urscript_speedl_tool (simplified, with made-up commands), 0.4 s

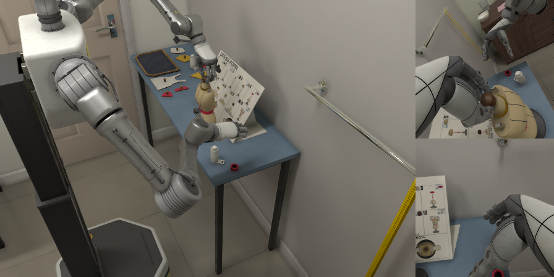R 73 927 1150, 8 76 65, 99 -15 6, 100, tips 9 -7 134, 24 109 135, 7 109 135, -11 110 131. L -19 802 1370, 1 100 0, -62 0 78, 19, tips 16 -33 133, 25 -70 135, 7 -66 134, -11 -46 60. Base. Camera 1916, -1 64 77, 100 1 0

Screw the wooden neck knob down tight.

right: speedl(in_tool([0.003, -0.001, 0.002, 0.00, 0.00, 0.00]), a=5)
right: rq_move(9)
right: set_thumb([0.000, 0.000, 0.000])
right: set_index([0.000, 0.000, 0.000])
right: set_middle([0.000, 0.000, 0.000])
right: set_ring([0.000, 0.000, 0.000])
left: speedl(in_tool([0.000, 0.001, 0.000, 0.01, 0.00, 1.62]), a=5)
left: rq_move(245)
left: set_thumb([0.000, 0.000, 0.002])
left: set_index([0.000, 0.000, 0.000])
left: set_middle([0.000, 0.000, 0.000])
left: set_ring([0.000, 0.000, 0.000])
set_base([0.000, 0.000, 0.000])
